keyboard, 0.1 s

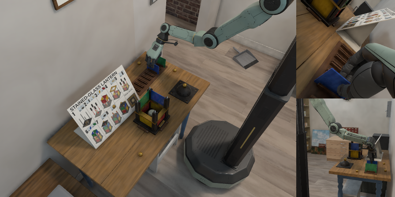R 39 1205 1237, -14 99 4, -58 -5 -81, 12, tips 20 41 149, 30 71 150, 8 71 150, -14 49 80. Base. Camera 1285, 0 79 61, 100 -1 0

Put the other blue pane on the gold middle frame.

> x3 thumb 0 2 0 index 0 -2 0 middle 0 -2 0
